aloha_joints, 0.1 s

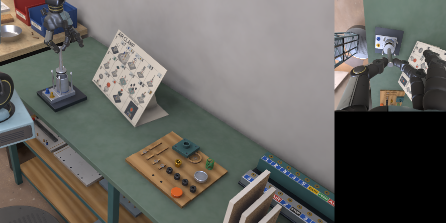R joints -32 6 7 127 -1 45 24, 428 314 273, 2 0 -100, 97 26 2, 9, tips 0 -16 175, 30 95 176, 0 15 178, -30 95 177. Torso joints 567. Camera -98 -1224 1187, 48 63 -61, 84 -54 10
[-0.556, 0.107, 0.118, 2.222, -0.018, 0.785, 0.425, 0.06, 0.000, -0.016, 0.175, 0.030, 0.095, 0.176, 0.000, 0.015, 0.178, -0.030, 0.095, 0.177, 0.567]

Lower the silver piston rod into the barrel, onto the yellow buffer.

[-0.603, 0.120, 0.067, 2.235, -0.006, 0.751, 0.414, 0.00, 0.000, 0.013, 0.160, 0.030, 0.096, 0.176, 0.000, -0.031, 0.148, -0.030, 0.095, 0.177, 0.567]
